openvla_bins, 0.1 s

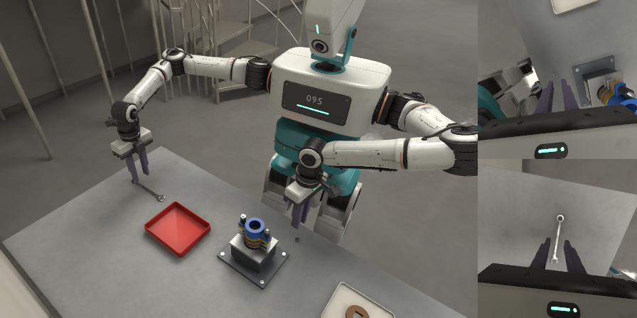R -353 56 1114, -1 78 63, 61 -50 62, 35. L 178 184 920, -2 77 63, -72 43 -54, 21. Base. Camera 1671, 1 -78 -63

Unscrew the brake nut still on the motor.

128 128 128 128 128 128 70 120 115 115 128 162 155 42 128 128 128
